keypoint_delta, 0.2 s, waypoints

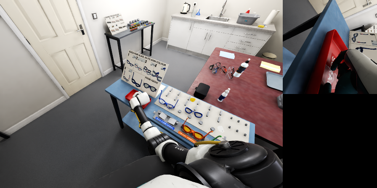R -16 709 573, 28 91 30, -70 -3 72, 18, tips 17 25 107, 17 71 108, 6 45 65, -10 42 57, -21 41 52. Base. Head -23 47. Camera 714, 0 73 68, 100 0 0

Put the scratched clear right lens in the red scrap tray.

R500502500489499511511500489t500504499i501496499m500500500r500500500l500500500 B500500500
